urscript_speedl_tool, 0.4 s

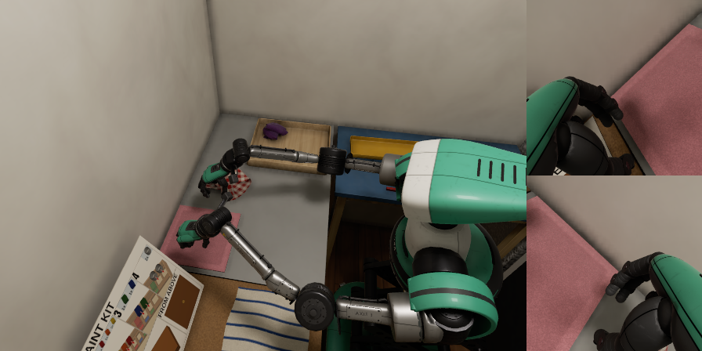R -177 926 776, 1 100 -1, -100 1 2, 40, tips 15 19 124, 23 75 125, 6 75 125, -10 41 66, -22 39 60. L -217 927 572, 1 100 1, 94 0 -35, 40, tips 15 -20 124, 24 -75 125, 6 -75 125, -10 -40 66, -21 -39 59. Base. Camera 1861, 0 73 68, 100 0 0

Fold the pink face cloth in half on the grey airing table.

speedl(in_tool([-0.001, 0.004, 0.093, 0.02, 0.00, 0.00]), a=5) # right
rq_move(148) # right
set_thumb([0.000, 0.000, 0.000]) # right
set_index([0.000, 0.000, 0.000]) # right
set_middle([0.000, 0.000, 0.000]) # right
set_ring([0.000, 0.000, 0.000]) # right
set_little([0.000, 0.000, 0.000]) # right
speedl(in_tool([-0.001, -0.003, 0.093, -0.02, 0.01, 0.00]), a=5) # left
rq_move(148) # left
set_thumb([0.000, 0.000, 0.000]) # left
set_index([0.000, 0.000, 0.000]) # left
set_middle([0.000, 0.000, 0.000]) # left
set_ring([0.000, 0.000, 0.000]) # left
set_little([0.000, 0.000, 0.000]) # left
set_base([-0.001, 0.000, 0.000])
